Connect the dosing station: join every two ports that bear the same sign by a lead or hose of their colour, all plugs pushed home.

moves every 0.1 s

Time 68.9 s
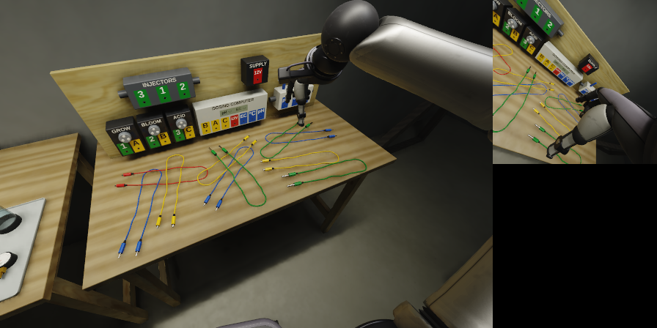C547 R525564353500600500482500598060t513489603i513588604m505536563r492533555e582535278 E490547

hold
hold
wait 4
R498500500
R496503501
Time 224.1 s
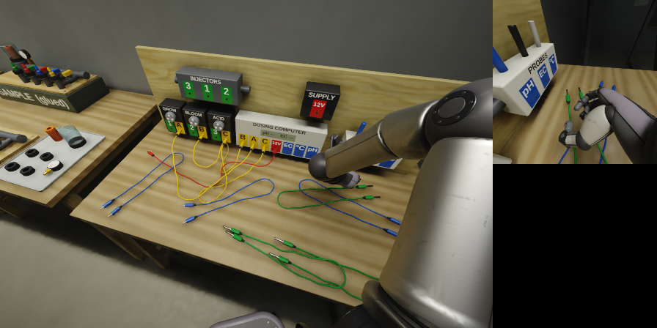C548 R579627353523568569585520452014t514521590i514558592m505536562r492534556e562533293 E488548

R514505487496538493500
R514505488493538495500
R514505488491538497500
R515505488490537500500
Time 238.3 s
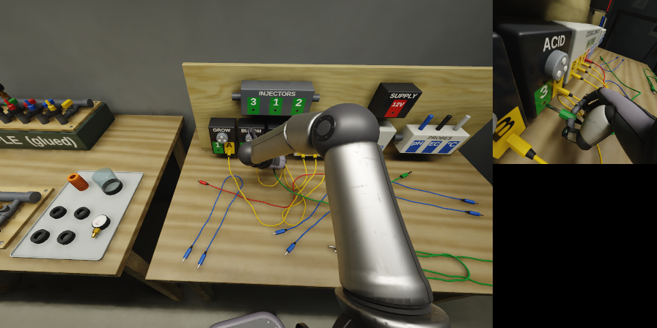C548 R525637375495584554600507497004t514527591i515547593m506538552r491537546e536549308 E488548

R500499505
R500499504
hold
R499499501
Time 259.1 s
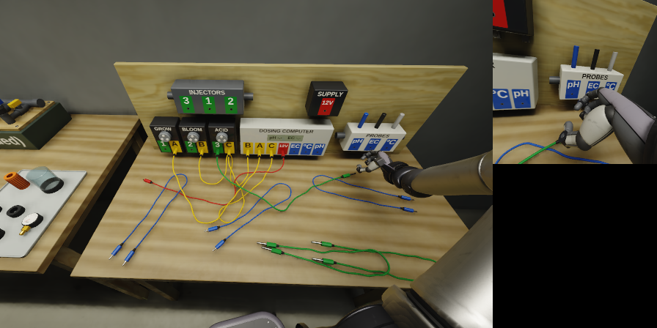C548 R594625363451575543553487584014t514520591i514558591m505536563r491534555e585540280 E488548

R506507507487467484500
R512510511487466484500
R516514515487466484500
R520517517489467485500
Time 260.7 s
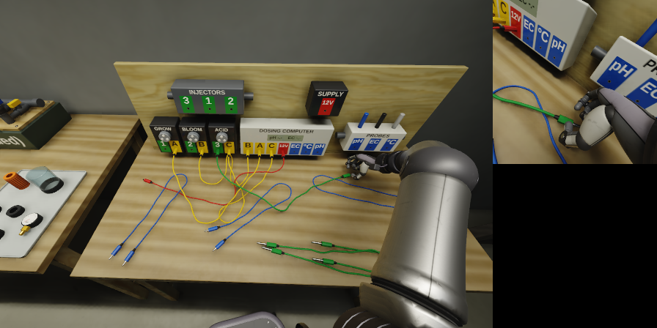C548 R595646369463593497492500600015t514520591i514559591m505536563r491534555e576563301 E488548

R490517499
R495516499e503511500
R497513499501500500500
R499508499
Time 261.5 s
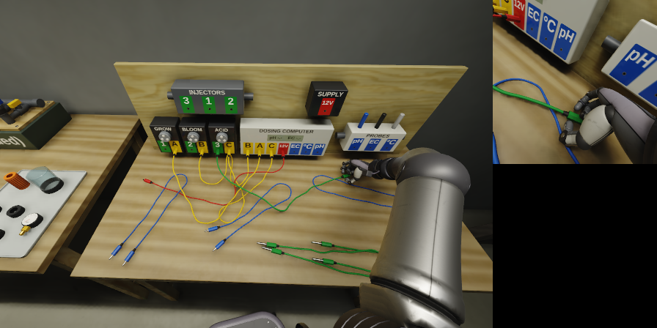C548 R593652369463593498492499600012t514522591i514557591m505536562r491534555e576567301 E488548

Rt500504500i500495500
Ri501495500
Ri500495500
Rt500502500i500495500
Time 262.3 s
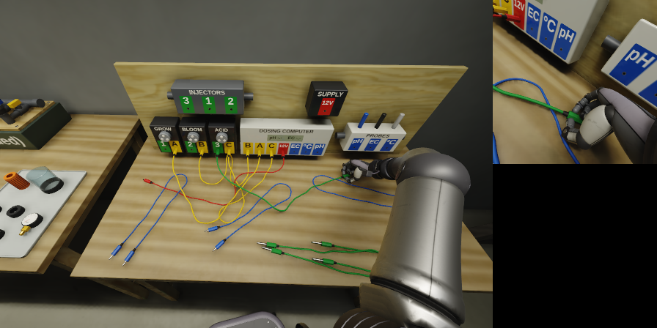C548 R593652369463593498492499600004t514526591i515550592m505536562r491534555e576567301 E488548

Rt501508496i502491496m500500497r500500497
Rt501508496
Rm500500497r500500498
Rt500505498i500495498r500500498
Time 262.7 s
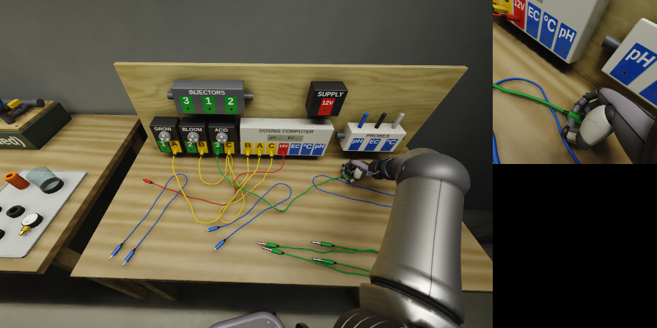C548 R593652369463593498492499600003t515527590i516548591m505536559r491534552e576567301 E488548

Rt500504499m500500497r500500498
R499497499r500500498
R499495499m500500497r500501498
R499493499i501496498r500501498
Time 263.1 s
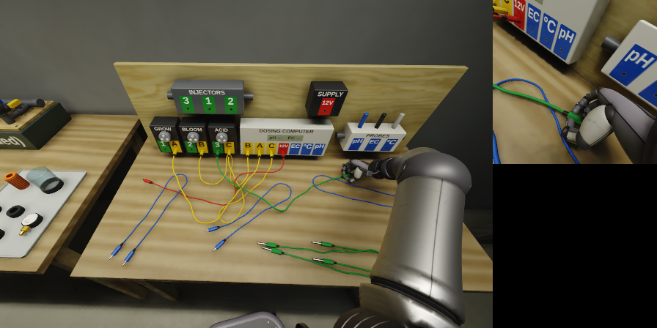C548 R593651369463593498492499600003t515527591i515548592m506536555r491534549e576567301 E488548

R499492500
Rm500501499r500501499
hold
R499498499
hold
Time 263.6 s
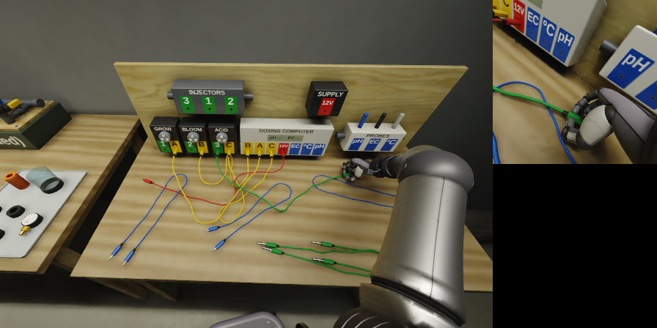C548 R593650369463593498492500600004t515527591i516548592m506537554r491536548e576566301 E488548

hold
hold
R500489499t500507496i501493496
R500480496500500501500t501511494i502489494
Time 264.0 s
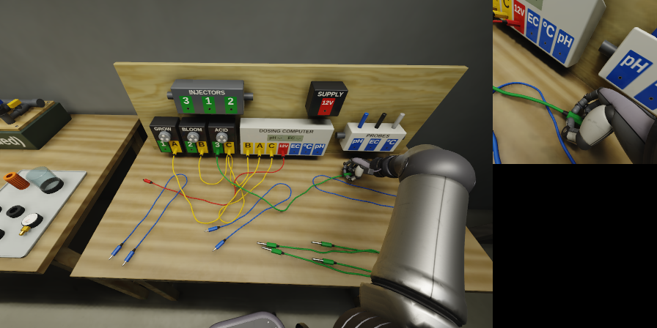C548 R593648369463593498492499600003t515527590i515548592m506537554r491536548e576565301 E488548

R500474486499500505500t501512494
R499475473499500510500i503488493m500500499r500501499
R500477458498502517500
R501479449497506521500e523475471
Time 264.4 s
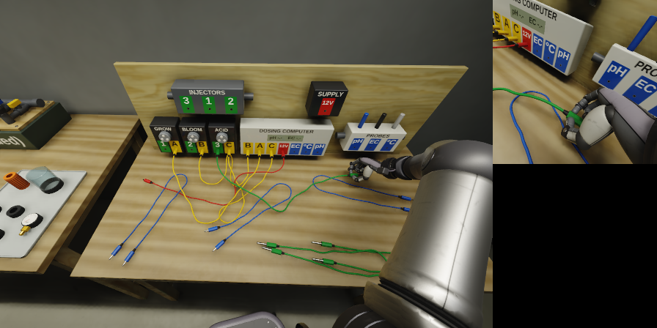C548 R593640359451587497494500600003t515527590i515548592m506537553r491536547e579557297 E488548

R500480446497513522500t501513494i503487493
R497483446497520520500t501516492i503485491
R492488445498523510500t501518490i504483489
R486495442498524500500t502520488i505481486e496456469
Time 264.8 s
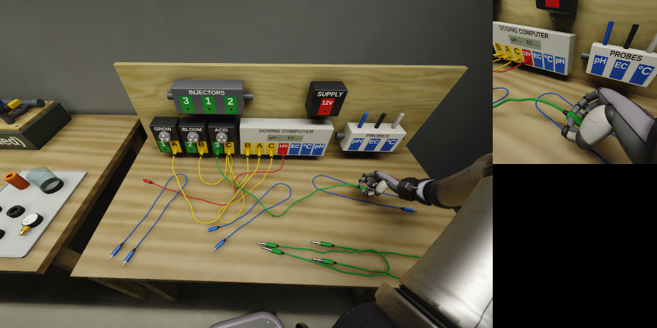C548 R592635342436577508516503599003t515527591i515548592m506537553r491537547e585546286 E488548

R481502440498521488500t502522486i505480484e480456482
R478508439497517481500t503524483i506478481m500501500e471462493
R476511442495513478500e469470501
R477514447494510479500
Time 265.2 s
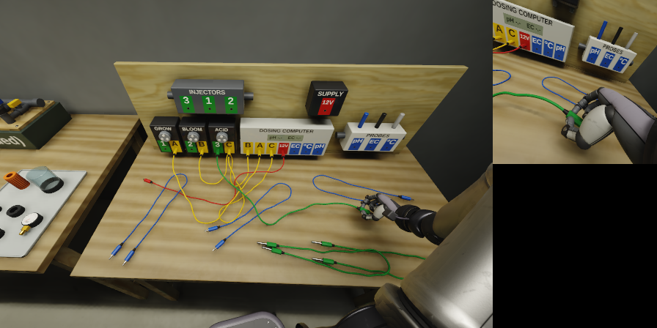C548 R586637323455588517536500593003t516528591i515548592m506538553r491537547e577532281 E488548

R486517459494506485500t502523484
R497520472496503491500
R507522485t501520487i505481485m500500499r500500499
R512522492t500516491i504484489m500500498
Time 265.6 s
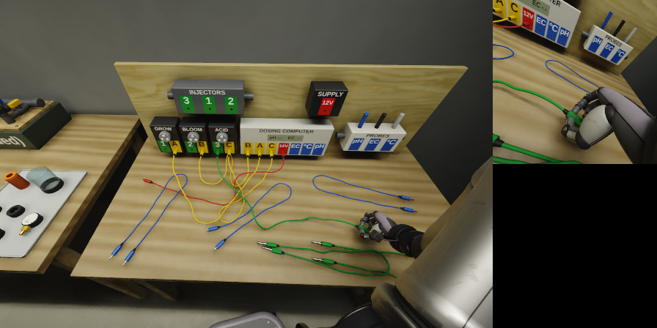C548 R585644313466593515540500592003t516528591i515548592m506538552r491537547e575532283 E488548

R512520496t499511494i503488492
R511516497
R510512498m500500501
R509509498t500509495i502491494m500500501
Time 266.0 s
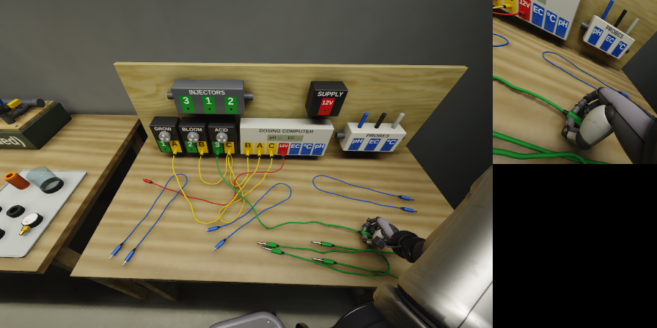C548 R589650312466593515539500592003t515527591i515548592m506538552r491537546e580538284 E488548

Rt500503499i501497499
Rt500499500i500501500m500500499
Rt500498500i499502500
R500499500t500497500i499503500
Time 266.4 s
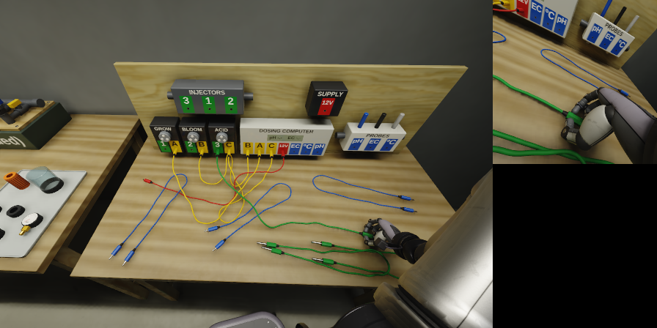C548 R590651312466593515539500592006t515525591i515550593m506538551r491537546e582540284 E488548

Rt500496500i499504500
Rt500494500i499509499m500499505r500499504
Rt499496500i499507499m500499507r500499505
Rm500500506r500500505
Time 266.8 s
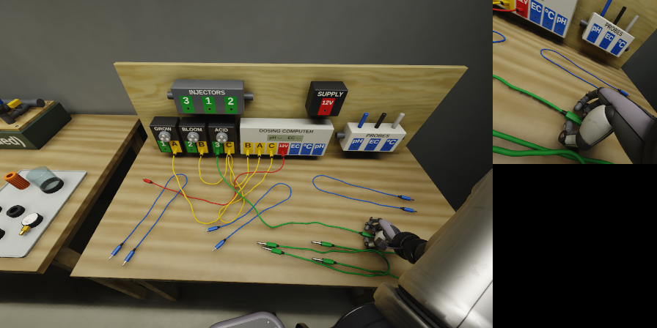C548 R591651312466593515539500592015t514520591i514558592m506537556r491535550e582540284 E488548

Rm500500505r500499504
Rm500500504r500499504
Rt500501500m500499504r500499503
R499498500r500499502
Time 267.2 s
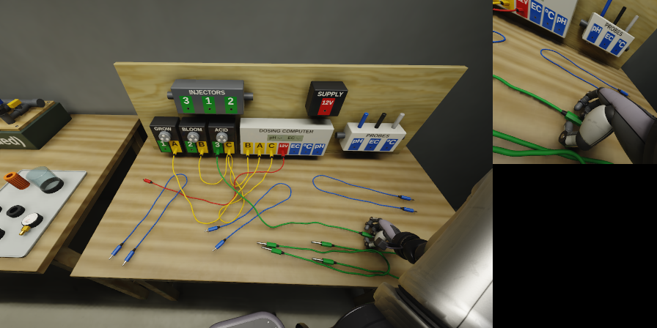C548 R590651312466593515539500592015t514520591i514558592m506537562r491534555e582540284 E488548

R499491500
R500483499
R504476497
R510474495
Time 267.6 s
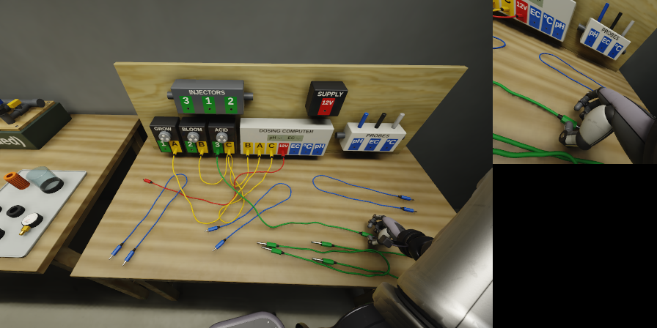C548 R591645312466593515539500592014t514521591i514558592m506536562r491534555e579536283 E488548

R517475492
R520477491
R516484492
R508491495
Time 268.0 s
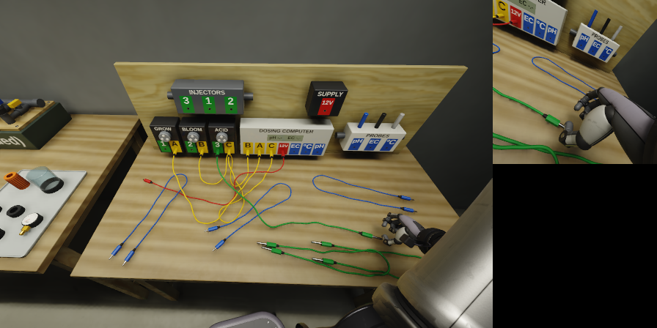C548 R597639309466593515539500592014t514521591i514558592m506536562r491534555e576531281 E488548

hold
hold
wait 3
B499497500
B497487500
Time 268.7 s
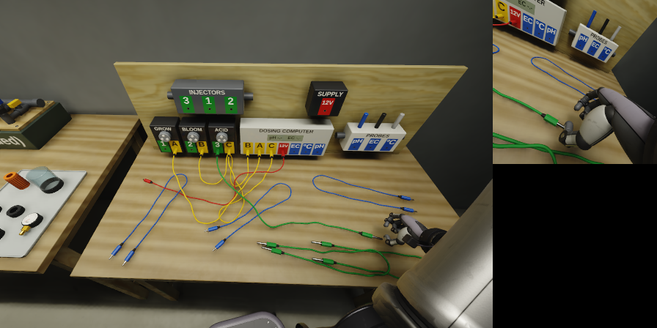C548 R598638309466593515539500592014t514521591i514558592m506536562r491534555e577531281 E488548

B494473500
B490459501
B488448501
B486441501
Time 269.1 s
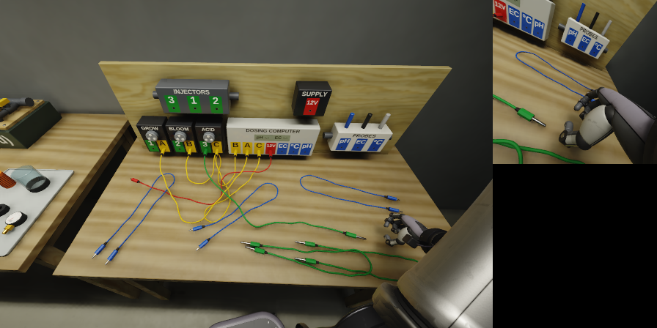C548 R598638309466593515539500592014t514521591i514558592m506536562r491534555e577531281 E488548

B486439500
B486442500
B488448500
B490458501
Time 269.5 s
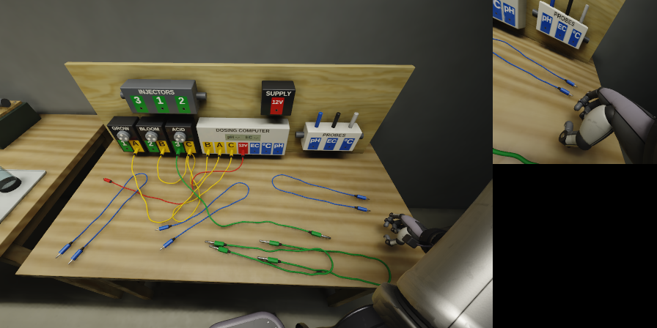C548 R597639309465593515539500592014t514521591i514558592m506536562r491534555e578531281 E488548

B493470501
B496484500
hold
hold
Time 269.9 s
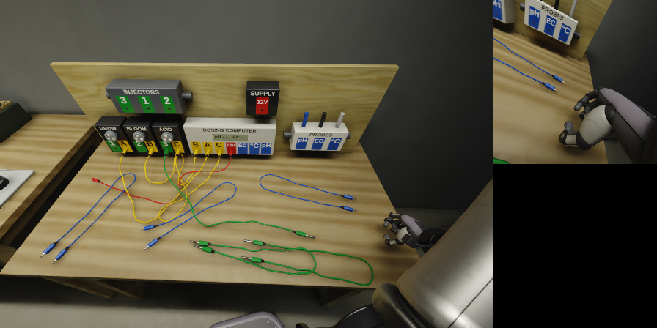C548 R597638309466593515539500592014t514521591i514558592m506536562r491534555e575531281 E488548

hold
hold
hold
hold
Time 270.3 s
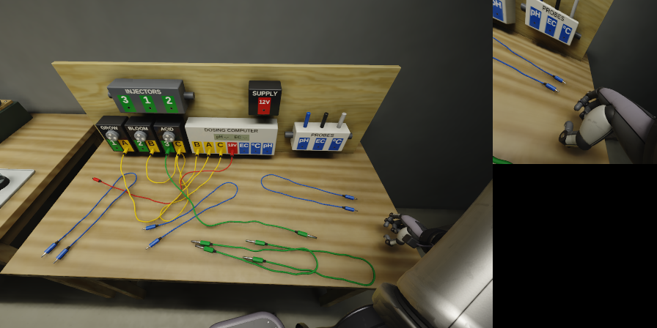C548 R598638309466593515539500592014t514521591i514558592m506536562r491534555e576531281 E488548

hold
R499499501501501500500i500499500
R499497509503508502500t500502499i500498499
R499494518507517503500t500505498i501495498m500500498r500500498
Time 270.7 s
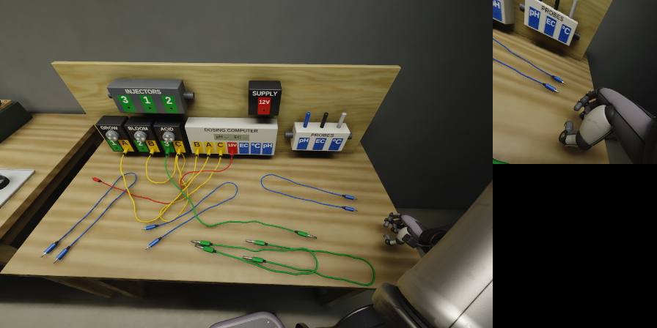C548 R598638310466592516541499591013t514521591i514558592m506536562r491534555e576531281 E488548

R497489529511526504500t500501500i500499500m499500500r501500500e490497506
R496487535514533504500t500499501i500501501m500500501r500500501e485497511
R493486538515537504500t500498501e480497515
R492485538515539503500
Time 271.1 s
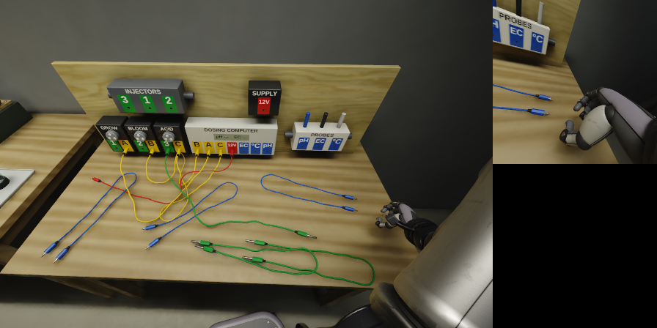C548 R597634321471587540570490571012t514522591i514557592m505536562r492534556e572530283 E488548

R489485534514539502500
R487484530513540502500
R484485526512541501500
R482485523511541501500
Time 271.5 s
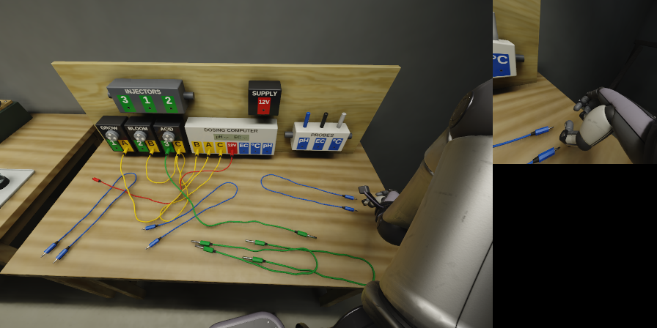C548 R594629333493578562594484531012t514522591i514557592m506536563r491534556e561528290 E488548

R480487520509542501500
R479488517508542501500
R477490514507542502500e446505512
R476492512506542502500e463506508
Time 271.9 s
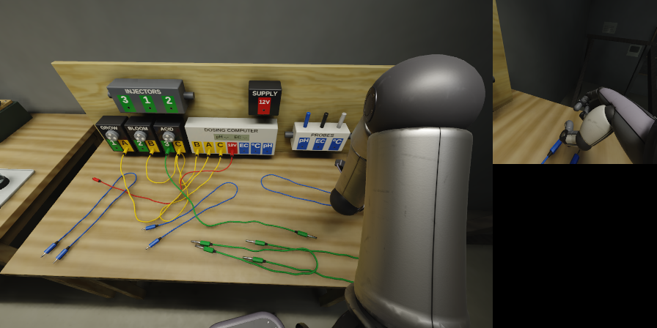C548 R589625339520572566598484488012t514522591i514557592m506536563r491534556e540529296 E488548

R477495510504542504500e482508508
R478497508503543505500e496512510
R480500506502543506500
R481503506502543506500
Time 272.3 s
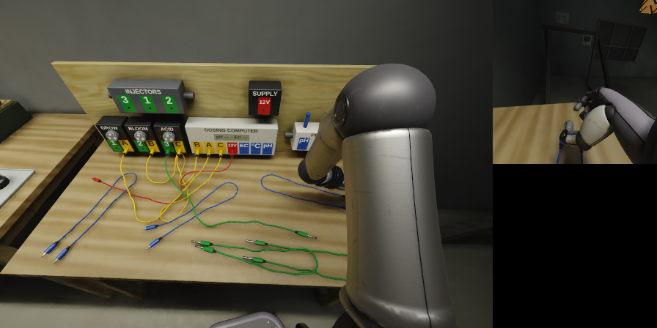C548 R582623343550570551578490438012t514522591i514557592m506536563r491534556e537532299 E488548

R483506505501542507500
R485508506501542508500
R488510507501541509500
R491512508501541510500
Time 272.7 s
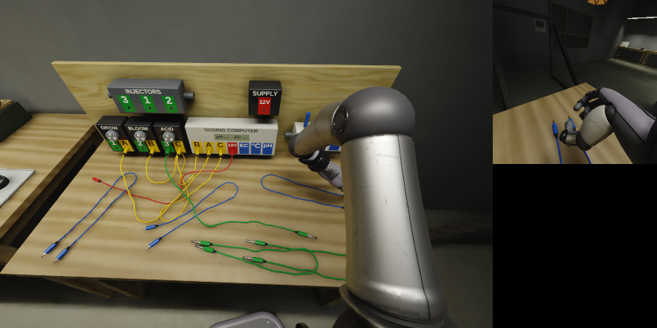C548 R577626345562575524540496408012t514522591i514557592m506536563r491534556e541542305 E488548

R495516508501540511500
R499521508502538510500
R505528506502528508500
R510531503502517504500
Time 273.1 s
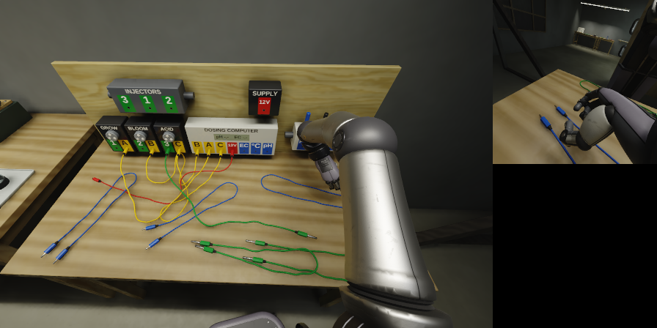C548 R576633347557582498497499400012t514522591i514557592m506536563r491534556e548558310 E488548

R509523500501508502500
R505512499
hold
hold
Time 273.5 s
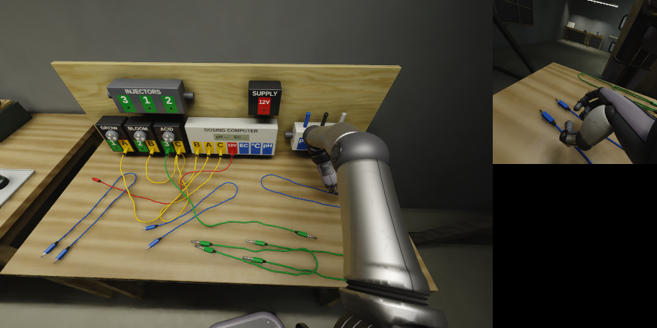C548 R578639347556583494490499400012t514522591i514557592m506536563r491534556e550565312 E488548

hold
R510506498501501500500t500499500i500501500
R520513496501502500500
R527518494
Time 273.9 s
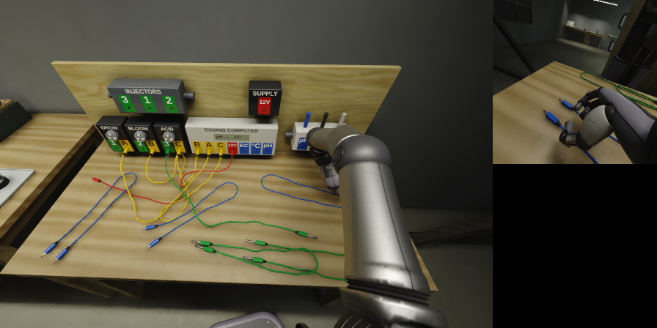C548 R583642346555583494489500401013t514521591i514558592m506536563r491534556e551567312 E488548

R525519495501502500500
R518518496
R511518497
R505516498
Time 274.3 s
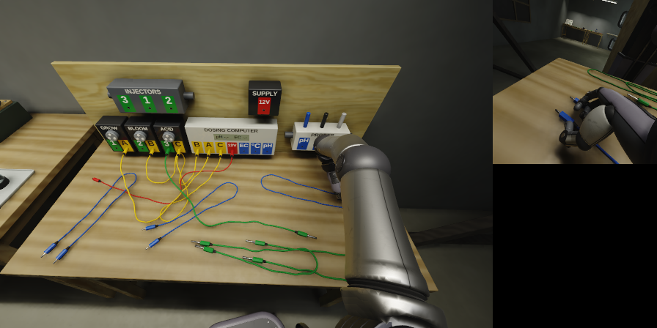C548 R589649345555583493487501401013t514521591i514558592m506536563r491534556e554573311 E488548

R502514499
R500509499
hold
hold
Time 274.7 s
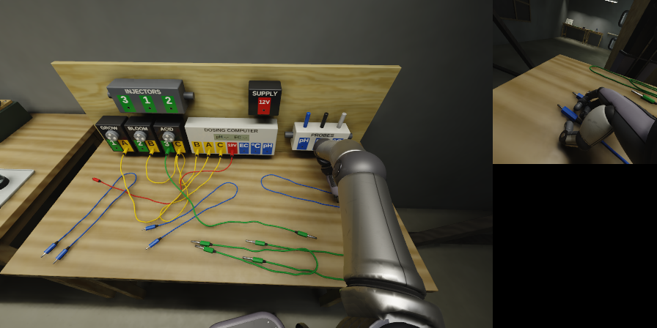C548 R589652345555583494487501401013t514521591i514558592m506536563r491534556e554576311 E488548

Rt500504500i500496500
Rt500505500i500495500
Ri500495500
Ri501495500
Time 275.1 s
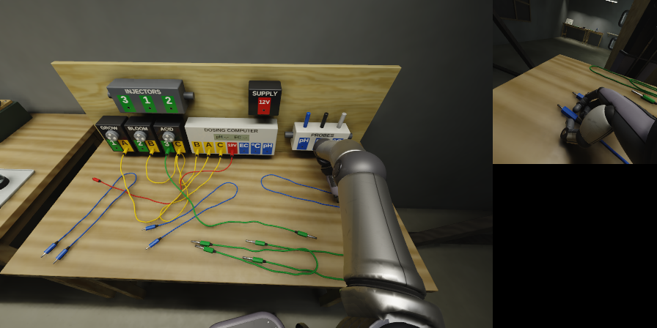C548 R589652345555583494487501401006t514525591i515553592m506536563r491534556e554576312 E488548

Ri501495500
Rt501502500i501495500
Rt500502500i500495500
Rt500500499i500498499
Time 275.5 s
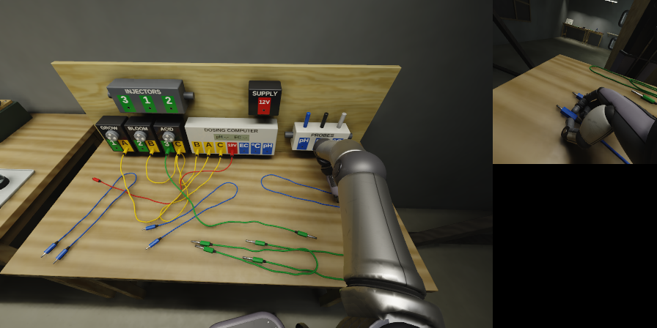C548 R589652345555583494487501401003t514526591i515548593m506536563r491534556e554576312 E488548

Rt501504497i501495496m500500498r500500498
Rt501508495i502492494m500500497
Rt501509496r500500497
Rt501509497i501491496m500500497
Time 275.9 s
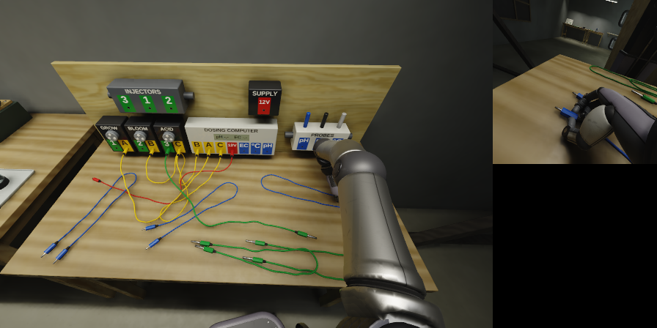C548 R589652345555583494487501401002t514528589i516547591m506536560r491534553e554576312 E488548

Rm500500497r500500498
R499497499r500500498
R499495499m500500497r500500498
R499493499
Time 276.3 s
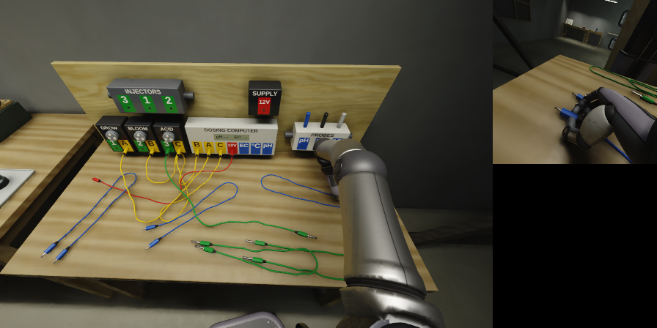C548 R589651345555583494487501401001t514528590i515547592m506536556r491534551e554576311 E488548

R500492499m500500497r500500498
hold
R499496499
Rm500501499r500501498
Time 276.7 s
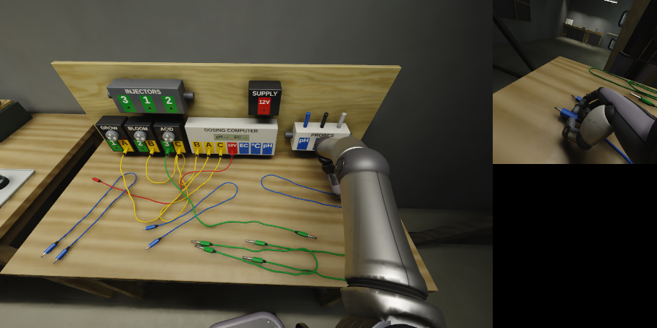C548 R589650345555583494487501401001t514528590i515547592m506536554r491534549e555574311 E488548

hold
hold
hold
R500489499t502515492i503486490r500501500
R500478499500500499500t504521487i505481484
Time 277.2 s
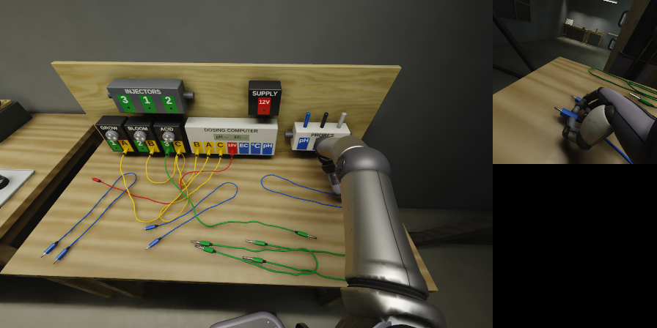C548 R589648345555583494487501401002t514528590i516547592m506537553r491535547e555574311 E488548

R499467499499500495500i505480484
R497461499498500490500t504522486i505479483
R494452500498498484500
R489446500498495481500r500501499
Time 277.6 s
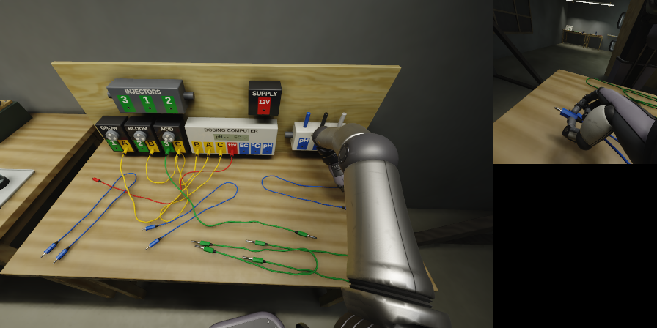C548 R588635345565576493489501401001t514528590i515547592m506537553r491536547e553565311 E488548

R476444501500488483500
R463448501501480488500
R452455501501473494500
R446462501501469497500
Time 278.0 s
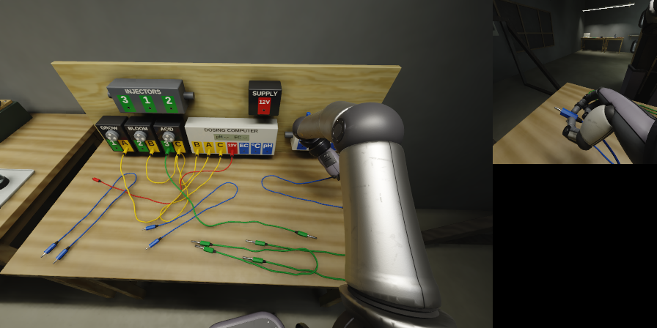C548 R577618347574566511513502401001t514528590i515547592m506537553r491537547e544548308 E488548

R444470502501467500500
R443476503501467501500
R444484503500467502500
R444490503499467502500
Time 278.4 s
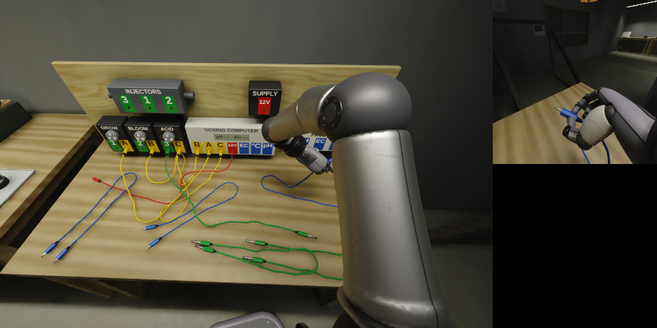C548 R558610349564567538549503413001t514528590i515547592m506537553r491537547e534535300 E488548

R445496503499467503500
R445502503498467504500
R446509503498467505500
R446515504497467505500
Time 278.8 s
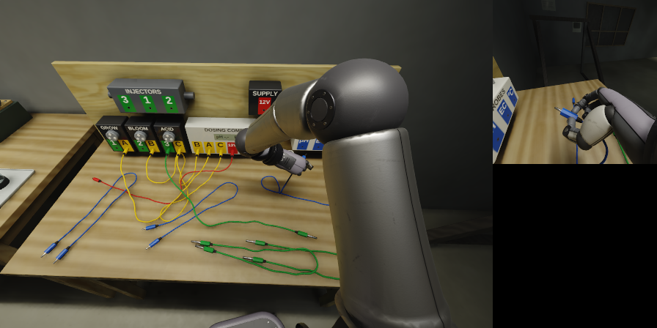C548 R541611351545570556576504435001t514528590i515547592m506537553r491537547e527529295 E488548

R446521505496467504500
R447526505495467504500
R447533505494467504500
R450537506492468504500e481515506
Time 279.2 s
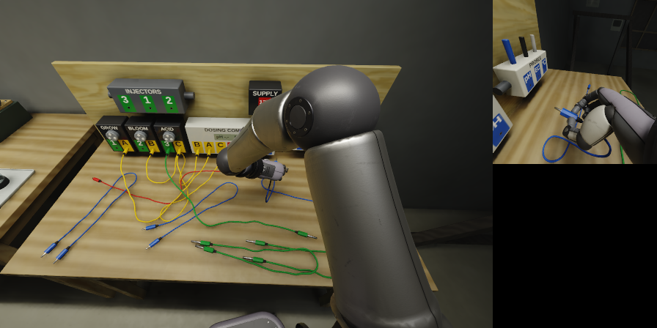C548 R520621353515575564596505472001t514528590i515547592m506537553r491537547e521531295 E488548

R456539513490472504500
R465537520488478503500
R479532528487486503500
R490524531487492502500
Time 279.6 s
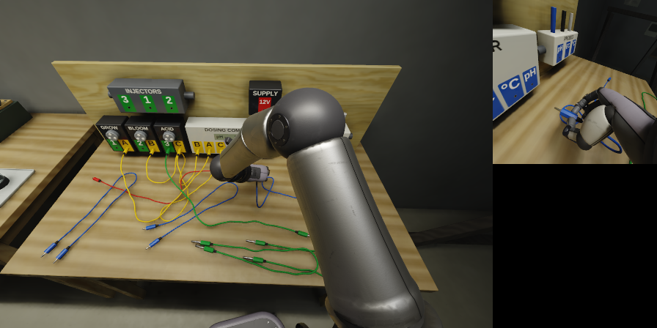C548 R508634360497584554600507495001t514528590i515547592m506537553r491537547e518539300 E488548

R498514524491497501500
hold
R500501503
hold
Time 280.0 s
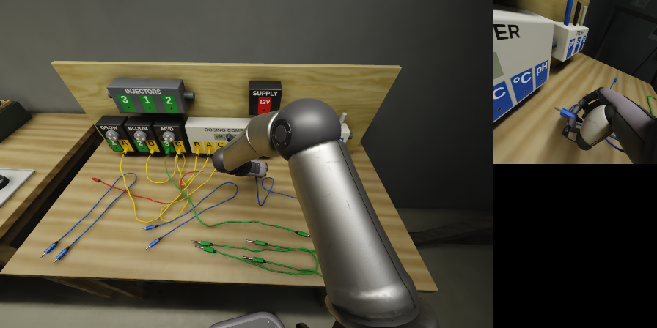C548 R508636364496587549600507496001t514528590i515547592m506537553r491537547e520545304 E488548

R500499499
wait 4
R500499499
Rt504522487i505478482m500501499
hold
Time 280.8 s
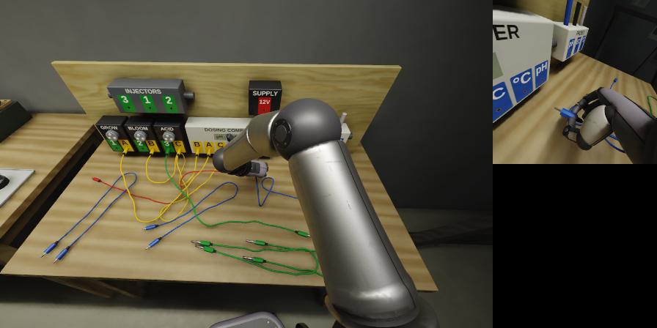C548 R508636364496587549600507496001t514528590i515547592m506537553r491537547e520545304 E488548

hold
hold
R500500510501501500500
R501501520503502500500
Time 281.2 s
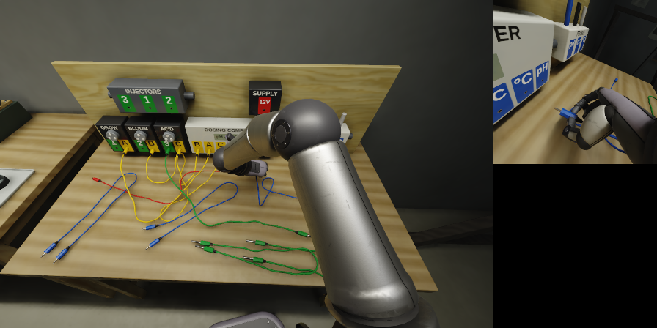C548 R508636366496587550600507496002t514528591i516547593m506538552r491537547e520545304 E488548

R501502528503503500500
R501503528503502500500
R500502526t505522486i506478481
R500501523502501500500
